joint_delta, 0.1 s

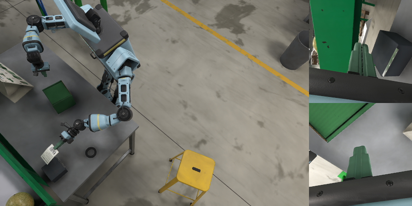R joints 108 30 -90 100 92 -92 4, 470 -118 232, 0 -1 -100, 91 -41 0, 0. L joints 67 57 -68 91 -10 -38 -1, 669 401 186, 96 11 -25, -25 -4 -97, 0. Torso joints 481. Base. Camera 527 1043 1647, -35 -31 -88, -78 62 9

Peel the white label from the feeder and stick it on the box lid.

R501500501501500499500500 L490500497598494410497501
